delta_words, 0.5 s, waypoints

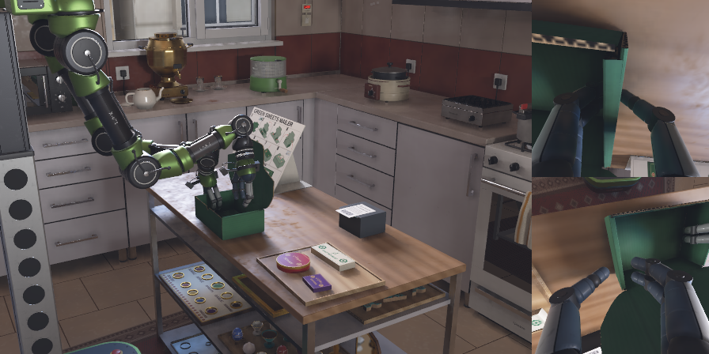R -79 692 1856, -10 97 23, -41 -25 88, 30, tips 0 -24 146, 12 23 146, -12 23 147. L -197 804 2075, 16 98 6, -49 3 87, 5, tips 0 4 144, 12 -17 146, -12 -17 146. Base. Camera 1631, 0 32 95, 100 0 0

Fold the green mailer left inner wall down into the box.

R right 1 near 1 tipnear 1 close 1t500500500i500500500m500500500 L right 6 up 1 away 2 tipaway 0 close 5t500491496i500508497m500509497 B500500500
